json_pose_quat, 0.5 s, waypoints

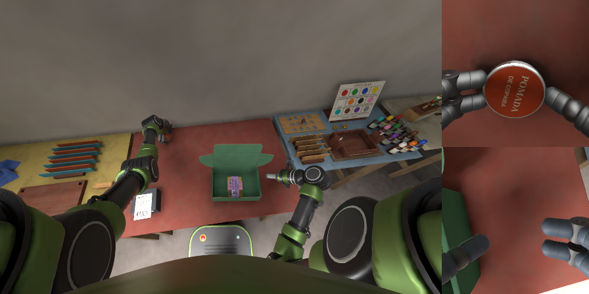R 388 -297 114, 34 -5 -94, -12 -99 1, 47, tips 0 -32 129, 12 31 130, -12 31 130. L 713 339 11, -1 5 -100, 96 -27 -2, 49, tips 0 33 130, 12 -33 132, -12 -32 131. Base. Camera 103 -1 881, 52 -1 -85, -2 -100 0
{"right": {"position": [0.388, -0.297, 0.114], "rotation": [0.013, 0.983, -0.056, 0.174], "gripper": 0.047, "thumb": [0.000, -0.032, 0.129], "index": [0.012, 0.031, 0.130], "middle": [-0.012, 0.031, 0.130]}, "left": {"position": [0.713, 0.339, 0.011], "rotation": [0.024, -0.797, -0.604, -0.013], "gripper": 0.049, "thumb": [0.000, 0.033, 0.130], "index": [0.012, -0.033, 0.132], "middle": [-0.012, -0.032, 0.131]}, "base": [0.000, 0.000, 0.000]}

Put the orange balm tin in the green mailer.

{"right": {"position": [0.387, -0.298, 0.114], "rotation": [0.012, 0.983, -0.057, 0.175], "gripper": 0.046, "thumb": [0.000, -0.033, 0.129]}, "left": {"position": [0.712, 0.338, 0.045], "rotation": [0.025, -0.796, -0.604, -0.013], "gripper": 0.035, "thumb": [0.000, 0.027, 0.128], "index": [0.012, -0.028, 0.130], "middle": [-0.012, -0.028, 0.130]}}
